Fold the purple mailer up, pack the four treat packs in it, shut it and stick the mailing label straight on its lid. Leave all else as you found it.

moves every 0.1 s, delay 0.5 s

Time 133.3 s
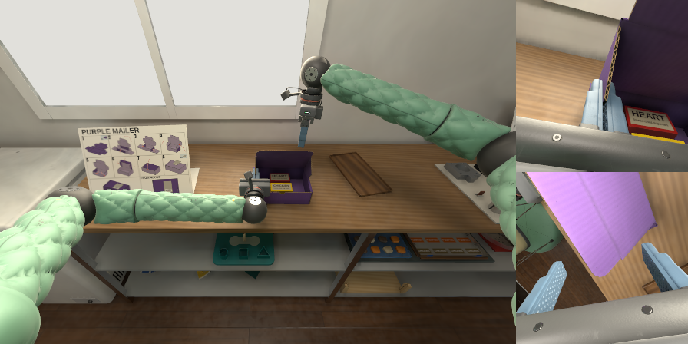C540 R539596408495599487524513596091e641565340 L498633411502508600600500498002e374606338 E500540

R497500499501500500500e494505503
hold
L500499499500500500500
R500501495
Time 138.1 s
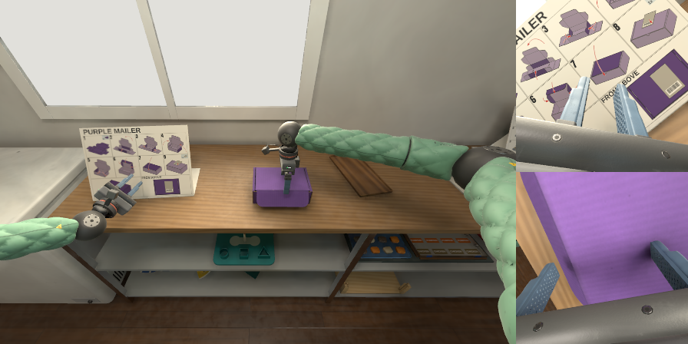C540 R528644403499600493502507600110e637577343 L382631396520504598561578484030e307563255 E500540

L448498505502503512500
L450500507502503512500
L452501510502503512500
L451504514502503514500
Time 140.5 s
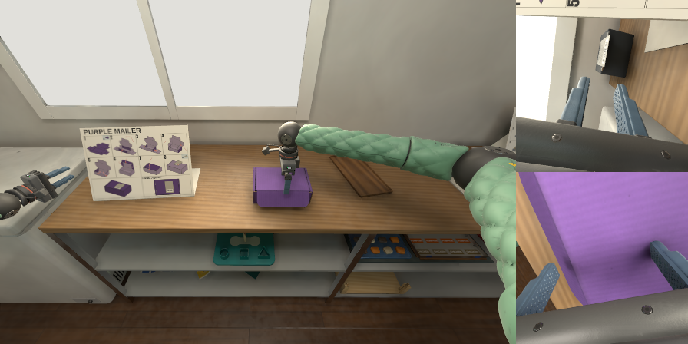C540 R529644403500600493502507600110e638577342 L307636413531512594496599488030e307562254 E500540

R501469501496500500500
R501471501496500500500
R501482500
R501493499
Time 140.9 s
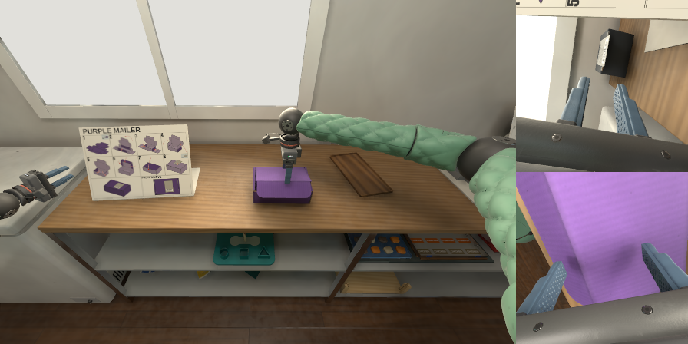C540 R529631403500599489502511599091e638571343 L307636413531512594496599488030e307562253 E500540

hold
hold
hold
hold
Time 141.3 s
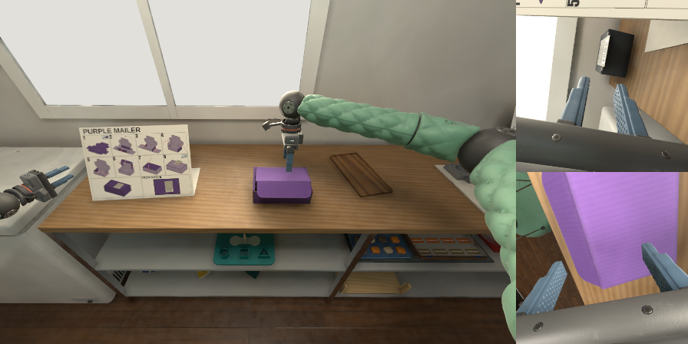C540 R529618404500599483502517599091e636566344 L307636413531512594496599488030e307562253 E500540

R502499499
R503499499
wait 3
L520492486499500500500
L538486474497500501500
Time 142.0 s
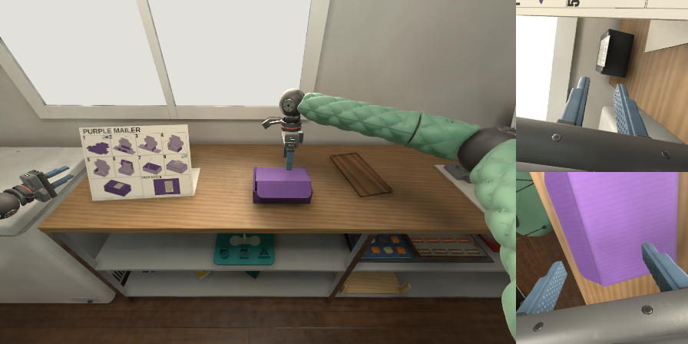C540 R529618404500598483502517598091e636565345 L307636413531512594496599488030e307562253 E500540

L547484472497500501500
L551487477498501501500
L553493484498501501500
L553497490497500501500
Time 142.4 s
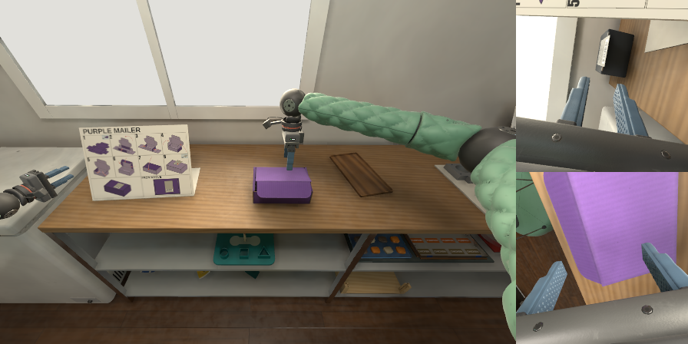C540 R529618404500598483502517598091e637565344 L308636412531513594496599488030e307562253 E500540

L554499494
L555499496498501501470
L557500497498501501500
L556500498
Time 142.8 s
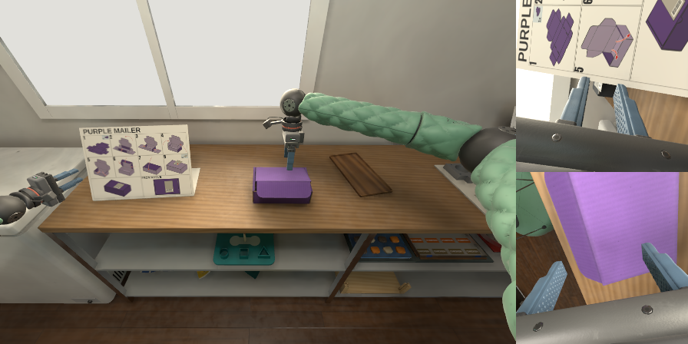C540 R529618404500599483502517598091e637565345 L329630402531517593494599484030e305558241 E500540

L557501499499500500500
L555501500498500501500e503505531
R501499499 L555501501498500501500e504504534
L556500501e505505536
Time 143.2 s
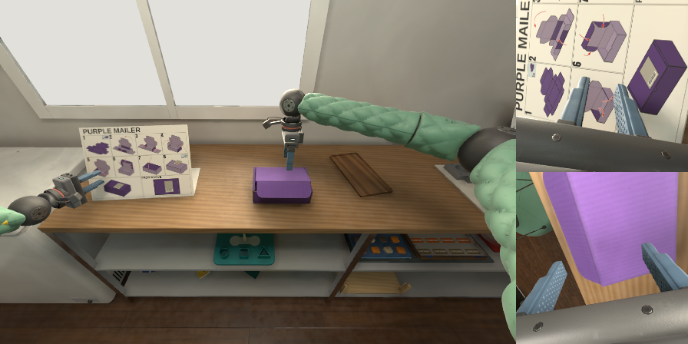C540 R529618404500598483502517598091e636565345 L352631400531521593493598480030e305558240 E500540

L556502500498500501500e507506539
L555500500e508505540
L555500499499501501500e510505542
R501500497501500500500 L555500498498501500500e513505545
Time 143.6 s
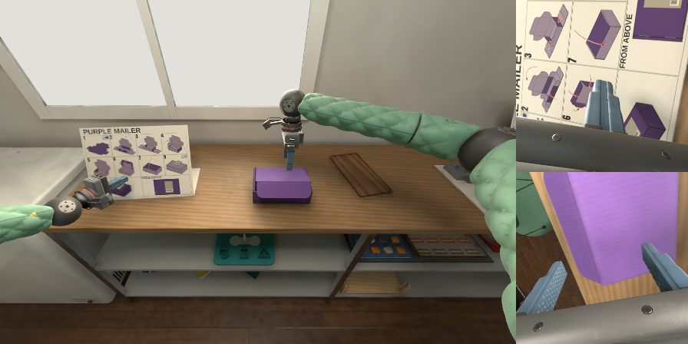C540 R529619404500598483502517598091e636566345 L379633400531523592493597478000e306561251 E500540

R501504492508500500500 L555499498498500500500e515505547
R501510486515500500500 L556500497e517506549
R500511482517499500500e514502490 L555498497499500501500e519506549
R500511482518499500500 L555498496e522505550
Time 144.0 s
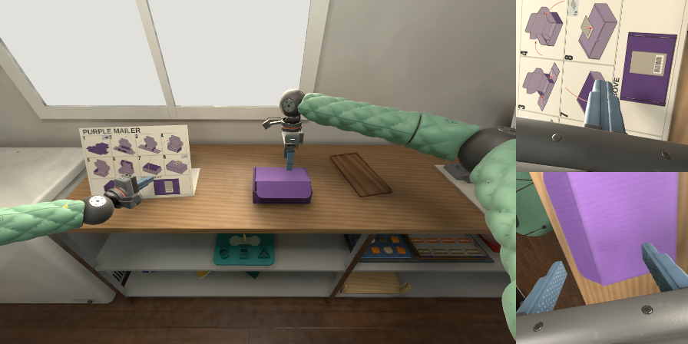C540 R529618404500598483502517598091e636565345 L400633400531526592492597476000e308562262 E500540

R500510483518500500500 L555499496498500501500
R500511483518500500500 L555501497
R500512482518500500500 L555500498499500500500e532509552
R500511483518500500500 L556500498499500500500e534507552
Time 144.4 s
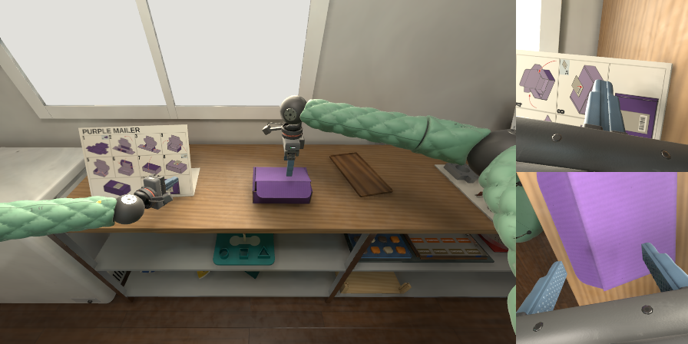C540 R529622400500600498502502600091e640566342 L424634399531528591491596474000e314563280 E500540

R500509484517500500500 L555499499499500501500e538509550
R500512487516500500500 L554501498499500501500e539510547
R500525496511499500500 L555501499499500500500e543509547
R500534507505499500500 L555500500499500500500e546509545
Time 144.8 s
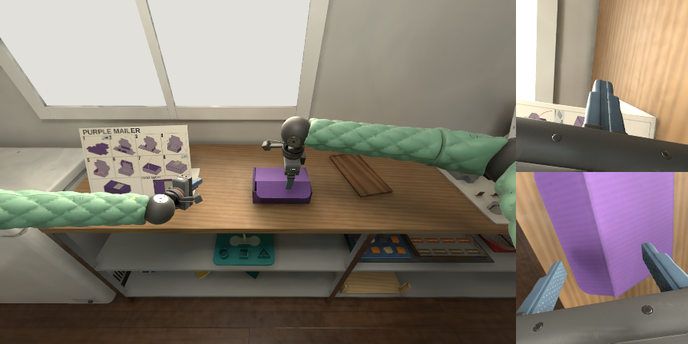C540 R528628392501596528501472596091e647568336 L451634398531530590490595471000e327567306 E500540

R501523511 L556501500e549510543
R501504511 L552503500498500501500
R501495505 L531507499
R500496500 L509512498
